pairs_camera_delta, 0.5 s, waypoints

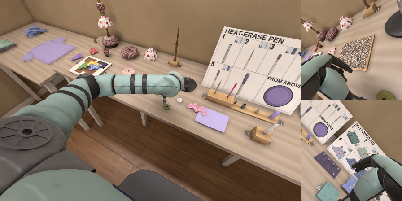R 647 154 180, 4 62 79, 48 -70 53, 81, tips 13 -10 103, 18 89 104, 3 89 105. L 50 -20 666, 3 62 78, 38 72 -58, 43, tips 13 -1 105, 13 -77 105, 5 -37 62. Base. Head 29 48. Camera 567, -4 -62 -79

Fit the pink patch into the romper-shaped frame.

R: position x=+1 y=+0 z=+0 rotation rx=+0.1 ry=+0.0 rz=+0.0 thumb thumb_x=+0 thumb_y=+0 thumb_z=+0 | L: position x=+196 y=+46 z=-39 rotation rx=+0.9 ry=+7.3 rz=+9.1 grip=-1 thumb thumb_x=+0 thumb_y=-1 thumb_z=+0 index index_x=+0 index_y=+0 index_z=+0 middle middle_x=+0 middle_y=+0 middle_z=-1 | base forward=+0 left=+0 turn_left=+0.0
